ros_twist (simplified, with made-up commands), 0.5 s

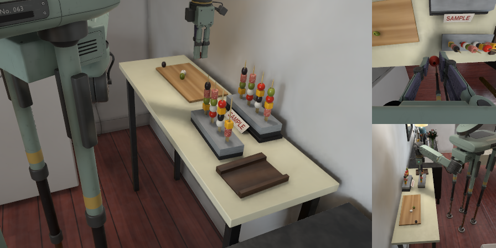R 592 -98 235, 0 1 -100, -52 -86 -1, 23. Base. Camera -249 -710 598, 67 52 -53, 63 -78 4

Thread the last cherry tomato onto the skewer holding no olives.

twist: {linear: {x: -0.126, y: -0.199, z: 0.000}, angular: {x: 0.00, y: 0.00, z: 0.00}}
gripper: {position: 0.022}
cmd_vel: {linear: {x: 0.000, y: 0.000}, angular: {z: 0.000}}
